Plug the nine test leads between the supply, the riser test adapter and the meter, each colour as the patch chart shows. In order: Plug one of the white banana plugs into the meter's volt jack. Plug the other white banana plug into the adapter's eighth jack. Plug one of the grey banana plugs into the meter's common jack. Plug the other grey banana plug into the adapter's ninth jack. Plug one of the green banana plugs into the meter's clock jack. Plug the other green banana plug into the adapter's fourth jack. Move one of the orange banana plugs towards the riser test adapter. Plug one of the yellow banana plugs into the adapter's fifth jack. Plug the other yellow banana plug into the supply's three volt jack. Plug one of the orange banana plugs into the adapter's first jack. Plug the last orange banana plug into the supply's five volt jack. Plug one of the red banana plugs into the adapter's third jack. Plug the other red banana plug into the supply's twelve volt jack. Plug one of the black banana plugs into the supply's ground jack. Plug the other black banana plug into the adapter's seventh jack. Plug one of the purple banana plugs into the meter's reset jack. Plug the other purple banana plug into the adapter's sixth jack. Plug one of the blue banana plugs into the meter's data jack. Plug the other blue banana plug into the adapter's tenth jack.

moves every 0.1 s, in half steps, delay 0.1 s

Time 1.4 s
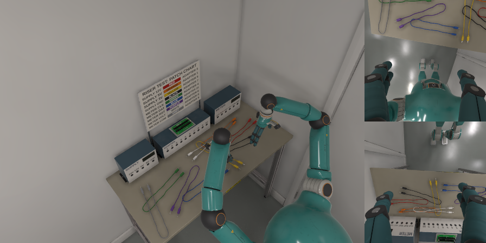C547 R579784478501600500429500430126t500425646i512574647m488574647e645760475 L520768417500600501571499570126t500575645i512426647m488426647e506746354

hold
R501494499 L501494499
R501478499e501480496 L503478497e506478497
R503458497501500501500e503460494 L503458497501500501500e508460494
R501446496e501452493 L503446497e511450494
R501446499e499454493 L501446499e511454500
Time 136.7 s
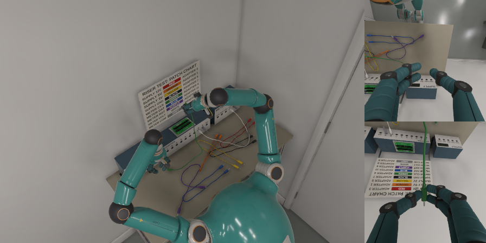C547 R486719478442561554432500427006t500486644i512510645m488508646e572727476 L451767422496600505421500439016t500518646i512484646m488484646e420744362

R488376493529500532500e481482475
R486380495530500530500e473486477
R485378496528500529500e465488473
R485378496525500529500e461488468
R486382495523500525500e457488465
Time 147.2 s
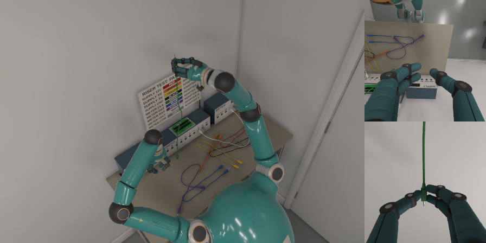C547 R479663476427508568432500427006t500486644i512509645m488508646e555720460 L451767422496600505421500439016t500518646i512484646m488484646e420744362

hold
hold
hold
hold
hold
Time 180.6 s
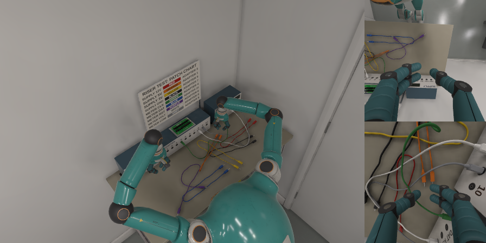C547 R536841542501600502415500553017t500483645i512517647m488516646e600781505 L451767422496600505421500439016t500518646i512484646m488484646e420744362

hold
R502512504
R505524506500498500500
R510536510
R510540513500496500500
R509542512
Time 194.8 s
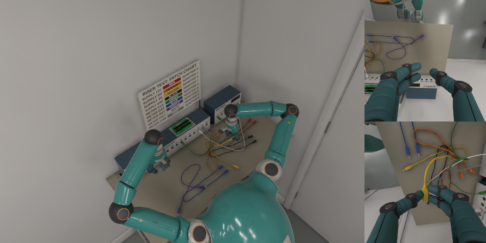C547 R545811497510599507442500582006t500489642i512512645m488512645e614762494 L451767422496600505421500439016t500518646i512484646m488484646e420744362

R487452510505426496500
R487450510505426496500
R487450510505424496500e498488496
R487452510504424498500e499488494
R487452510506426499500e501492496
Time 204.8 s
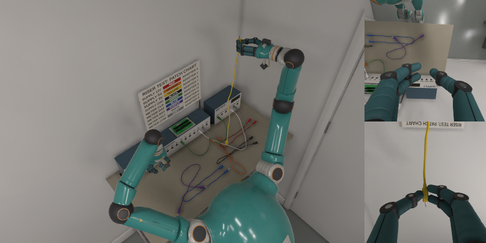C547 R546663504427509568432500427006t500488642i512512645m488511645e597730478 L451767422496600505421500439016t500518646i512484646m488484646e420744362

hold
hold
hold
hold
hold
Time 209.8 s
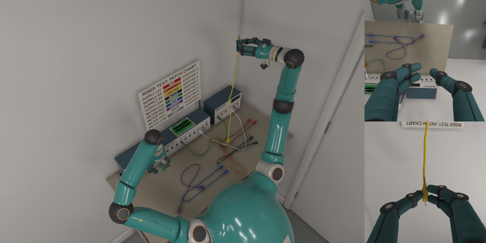C547 R546663504427509568432500427006t500488643i512511644m488511645e597730478 L451767422496600505421500439016t500518646i512484646m488484646e420744362

hold
hold
hold
hold
hold
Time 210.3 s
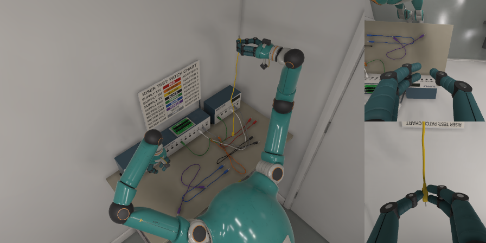C547 R546663504427509568432500427006t500488643i512511644m488511645e597730478 L451767422496600505421500439016t500518646i512484646m488484646e420744362

hold
hold
hold
hold
hold
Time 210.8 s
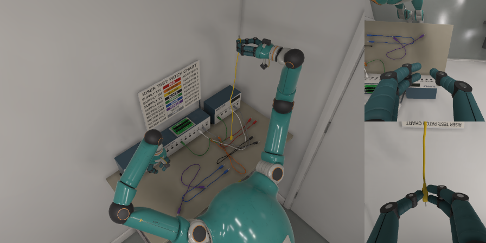C547 R546663504427509568432500427006t500488643i512511644m488511645e597730478 L451767422496600505421500439016t500518646i512484646m488484646e420744362

hold
hold
hold
hold
hold
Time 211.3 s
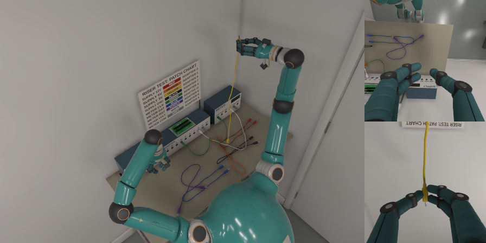C547 R546663504427509568432500427006t500488643i512511644m488511645e597730478 L451767422496600505421500439016t500518646i512484646m488484646e420744362

hold
hold
hold
hold
hold
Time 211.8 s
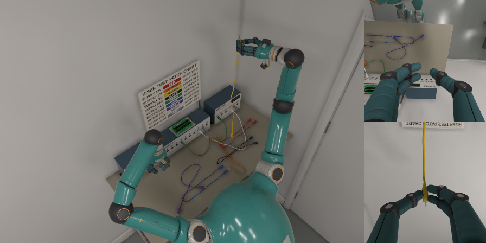C547 R546663504427509568432500427006t500488643i512511644m488511645e597730478 L451767422496600505421500439016t500518646i512484646m488484646e420744362

hold
hold
hold
hold
hold
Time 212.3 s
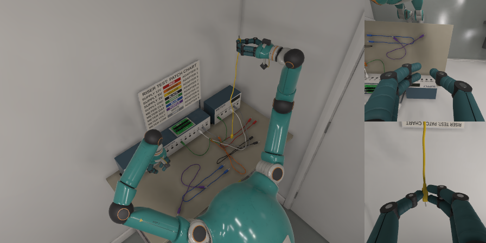C547 R546663504427509568432500427006t500488643i512511644m488511645e597730478 L451767422496600505421500439016t500518646i512484646m488484646e420744362

hold
hold
hold
hold
hold
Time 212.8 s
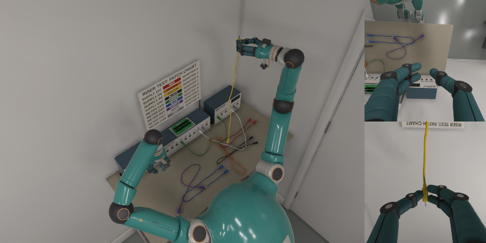C547 R546663504427509568432500427006t500488643i512511644m488511645e597730478 L451767422496600505421500439016t500518646i512484646m488484646e420744362

hold
Rt500520489i500484493
hold
hold
hold
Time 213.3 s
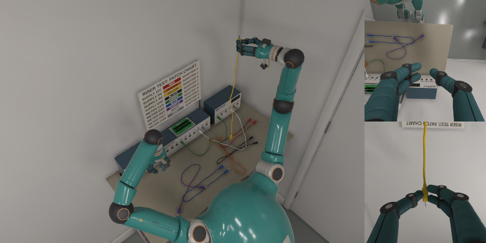C547 R546663504427509568432500427006t500488643i512511644m488511645e597730478 L451767422496600505421500439016t500518646i512484646m488484646e420744362

hold
hold
hold
hold
hold
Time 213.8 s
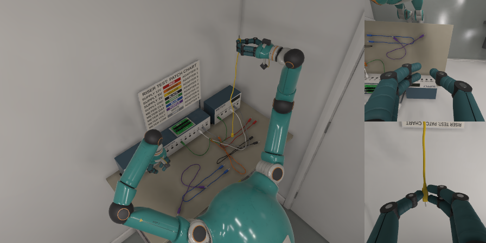C547 R546663504427509568432500427006t500488643i512511644m488511645e597730478 L451767422496600505421500439016t500518646i512484646m488484646e420744362

hold
hold
hold
hold
B501501500
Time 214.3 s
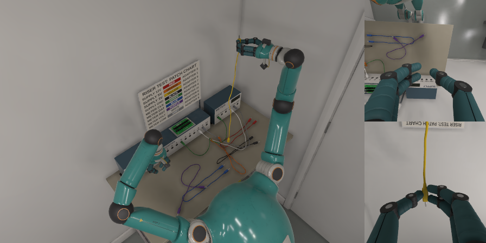C547 R546663504427509568432500427006t500488643i512511644m488511645e597730478 L451767422496600505421500439016t500518646i512484646m488484646e420744362

B504506501
B509514502
B514521503
B518525503
B518526503
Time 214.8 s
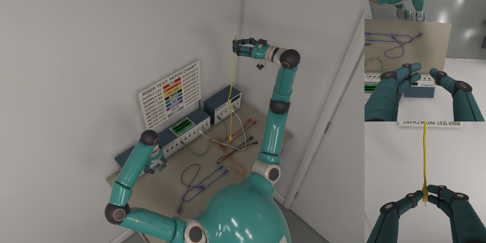C547 R538663503427509568432500427006t500488643i512511644m488511645e586730478 L442767421496600505421500439016t500518646i512484646m488484646e411744361

B515522502
B509513502
hold
hold
hold
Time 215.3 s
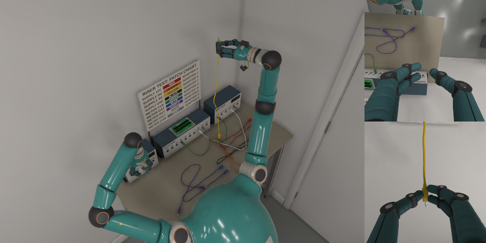C547 R526663503426509567433500426006t500488643i512511644m488511645e578730477 L432767420496600505421500438016t500518646i512484646m488484646e403744359

hold
hold
hold
hold
hold
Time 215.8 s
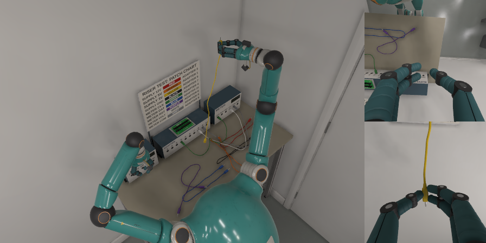C547 R527663503426509567433500426006t500488643i512511644m488511645e578730478 L432767420496600505421500438016t500518646i512484646m488484646e403744359

hold
hold
hold
hold
hold
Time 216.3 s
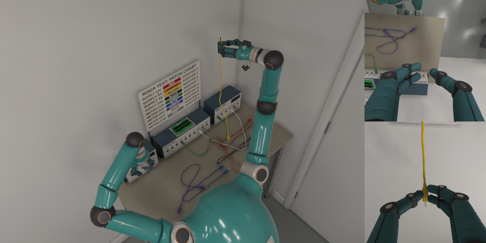C547 R527663503426509567433500426006t500488643i512511644m488511645e578730478 L433767420496600505421500438016t500518646i512484646m488484646e403744359

hold
hold
R455502476
R412504450
R393508439498500498500
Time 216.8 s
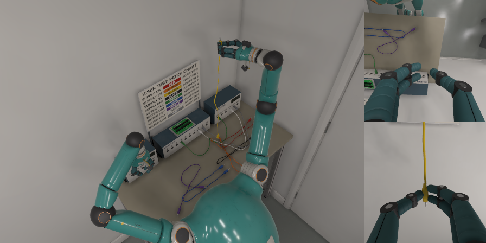C547 R524663501426509567433500426006t500488643i512511644m488511645e576730477 L433767420496600505421500438016t500518646i512484646m488484646e403744359

R393510441
R397514443498500496500
R399520443496500496500e445480477
R399524441496500496500e445482475
R399528441496498496500e439486473
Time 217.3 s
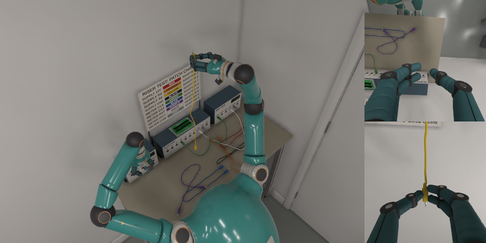C547 R495666485427512567432500426006t500488643i512511644m488511645e560724473 L433767420496600505421500438016t500518646i512484646m488484646e403744359

R397532443494498494500e433488469
R397534443494500494500e432488463
R399538441494500494500
R399544441492500492500
R397550443492500490500
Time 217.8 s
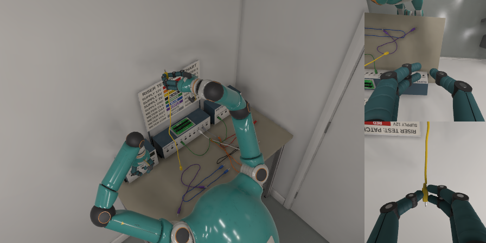C547 R464677467428521566433500426006t500488643i512511644m488511645e538721462 L433767420496600505421500438016t500518646i512484646m488484646e403744359

R404554447492498492500
R441568467490498490500
R482584491489500487500
R510600510485502485500e504526552
R521610521481502481500
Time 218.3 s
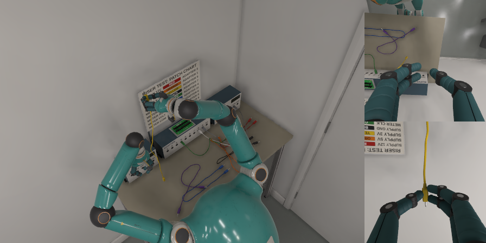C547 R448694458430532564433500426006t500488643i512511644m488511645e528724460 L432767420496600505421500438016t500518646i512484646m488484646e403744359

R535608532479504477500
R546600540477506477500e529528559
R556594547477508475500e560514551
R564590551475508475500e566512545
R564588553473510477500e566518545
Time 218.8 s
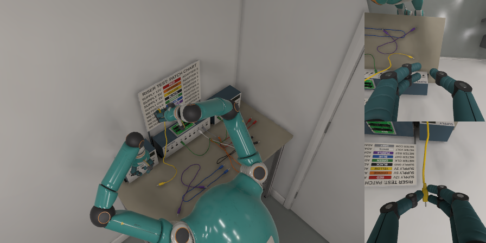C547 R460726468444559558429500430006t500488643i512511644m488511645e540733479 L432767420496600505421500438016t500518646i512484646m488484646e403744359

R562588553473510477500e560524545
R562588553475508475500e562526539
R562592553473508475500e558534539
R556594551473508479500e554538539
R548598550475506481500e557536533
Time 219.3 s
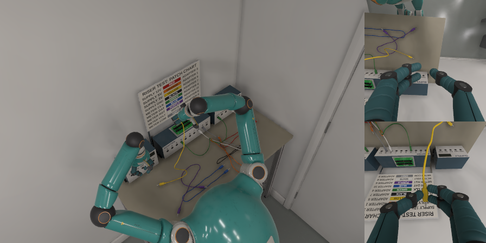C547 R476749481462580546423500436006t500488643i512511645m488511645e554739488 L432767420496600505421500438016t500518646i512484646m488484646e403744360

R538604548479504481500e549540530
R528610543481502483500e537550532
R520614541481502485500e529552529
R516616539481502485500e525552527
R514616539483500487500e519550525
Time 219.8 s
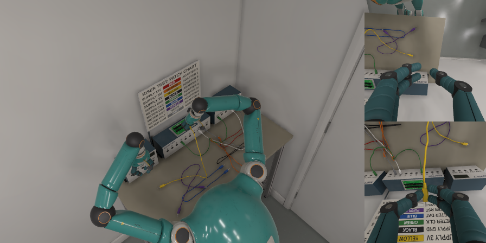C547 R487779493478593529421500439006t500488643i512511645m488511645e566751497 L432767420496600505421500438016t500518646i512484646m488484646e403744359

R512614539485500487500e517550523
R514616539485500487500e511546519
R514618537483500487500
R510616539483500487500
R506616542485500487500
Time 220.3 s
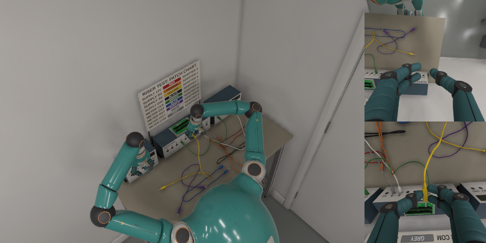C547 R492814504491599511421500439006t500488643i512512645m488511645e570768504 L433767420496600505421500438016t500518646i512484646m488484646e403744359

R494606546488500491500
R482596545492500494500
R476574541496500496500
R476554533498500498500
R481536525
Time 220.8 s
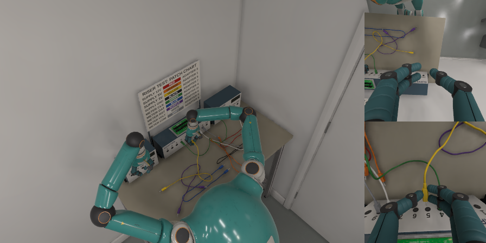C547 R488840515499600502421500439006t500488643i512512645m488511645e563780507 L432767420496600505421500438016t500518646i512484646m488484646e403744359

R487522517
R494510510
hold
hold
hold
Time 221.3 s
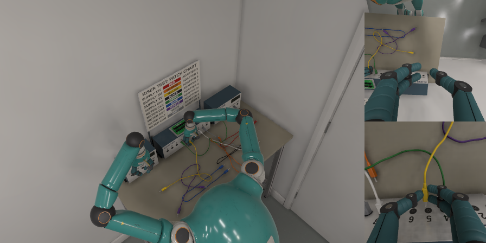C547 R486844518498600502421500439006t500488643i512512645m488511645e561781508 L433767420496600505421500438016t500518646i512484646m488484646e403744359

R500500500
hold
R494502500498498500500
R490502502498496498500
R492502502
hold
R496500504
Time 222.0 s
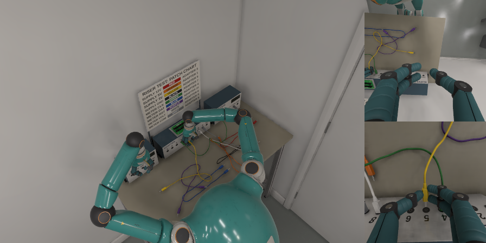C547 R484844519499600502422500438006t500488643i512512645m488511645e559782508 L432767420496600505421500438016t500518646i512484646m488484646e403744359

R494500510
R491500512
R491500512
R492500510
R491498512
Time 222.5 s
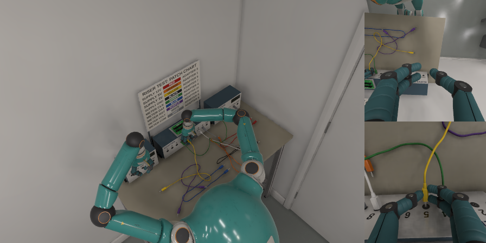C547 R483845521499600502422500438006t500488643i512512645m488511645e556783508 L433767420496600505421500438016t500518646i512484646m488484646e403744359

R489498514
R487498515
R487500515
R487498517500498502500
R485498519500500502500
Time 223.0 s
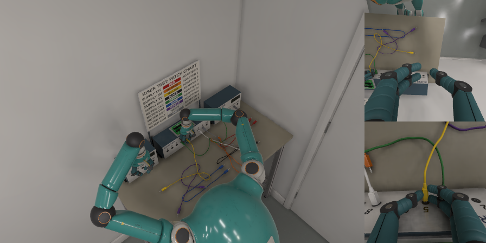C547 R481844523500600501422500438006t500488643i512512645m488511645e554783508 L433767420496600505421500438016t500518646i512484646m488484646e403744359

R483498521500504500500
R485500519504504502500
R487500519506502504500
hold
R487498517500504500500
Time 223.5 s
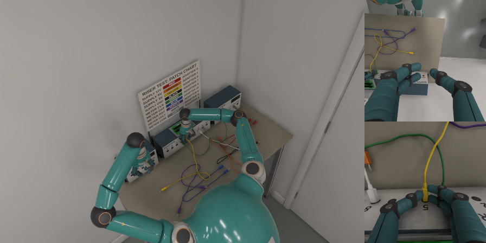C547 R480845524499600502423500436006t500488643i512512645m488511645e553784508 L433767420496600505421500438016t500518646i512484646m488484646e403744359

R491498512
R496498506
R498500502
R498498500
R498498502
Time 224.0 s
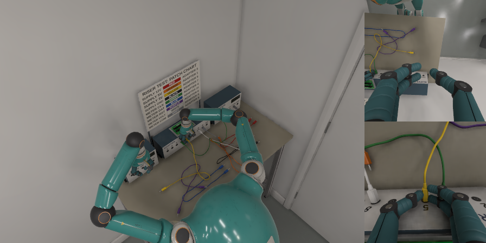C547 R480845524499600502422500437006t500488643i512512645m488511645e554783508 L433767420496600505421500438016t500518646i512484646m488484646e403744359

hold
hold
Rt500511495i500492497m500491496 L503524512500484500500t500503500i500497500m500497500
Rt500500499i500499500m500499500 L509552522500466500500
Rt500499500i500501500m500501500 L513572531498454500500t500502500
R500496500 L516580537498448498500
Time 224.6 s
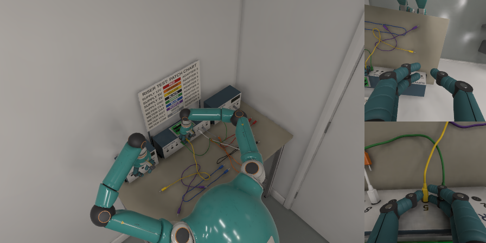C547 R480844524499600502422500437008t500487643i512512645m488512646e554783508 L434775423495600504433500426021t500520646i512482646m488482646e402745362

R504474496e502480498 L516586541500444498500
R509448486 L516588539500442500500e502506534
R521436469m500500499 L516588537500440500500e502506534
R534432456t500498501i500501501m500502501 L518588539500440498500e502510540
R536428450t500497502i500502501m500503501 L518590541500440498500e502514544
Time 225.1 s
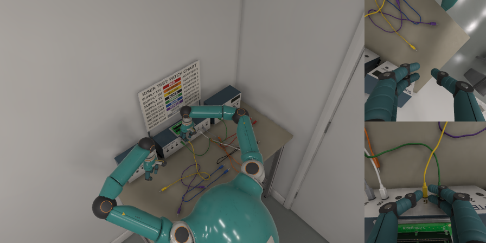C547 R483835520499600502422500438009t500487643i512513645m488513645e557778507 L438796433495600501476499403022t500520646i512481647m488481647e402747370

R533424445t500497502i500503501 L516588541502442500500e504516548
R531424445500500500500t500497501i500502501m500502501 L516588539502442500500e506518550
R528422447500502502500 L516590537502442500500e508518550
R530424447 L514592535502446498500e506524548
R530422447500500500500 L513592531502454498500
